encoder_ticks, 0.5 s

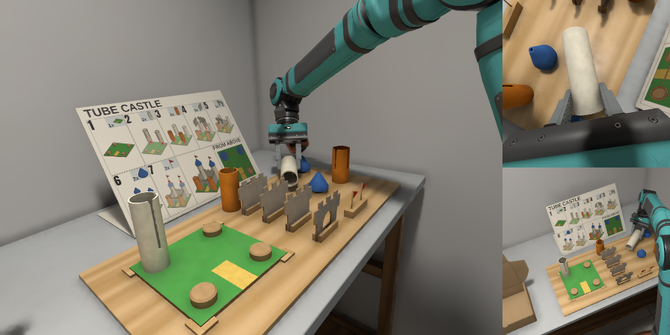R joints 32 18 96 14 91 28, 648 -302 49, -22 43 -88, 89 46 0, 44. Camera 292 397 313, 54 -78 -32, -83 -55 -7
2412,2254,3139,2209,3085,2365,44

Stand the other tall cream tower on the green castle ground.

2372,2151,3159,2089,2933,2427,42
